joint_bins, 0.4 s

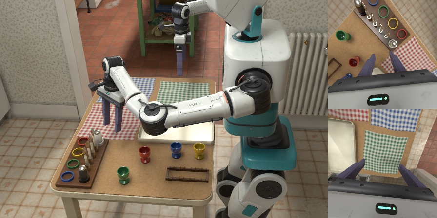R joints 92 74 -79 130 99 -99 57, 331 -298 169, 0 0 -100, 0 -100 0, 128. L joints 81 18 -74 76 -111 100 -70, 562 104 119, 12 8 -99, 82 -56 6, 54. Torso joints 363. Base. Camera 157 1235 1017, 14 -80 -58, -99 -14 -5

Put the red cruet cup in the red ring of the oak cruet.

128 128 128 128 128 128 128 255 123 157 120 193 123 128 113 120 128 128 128 128
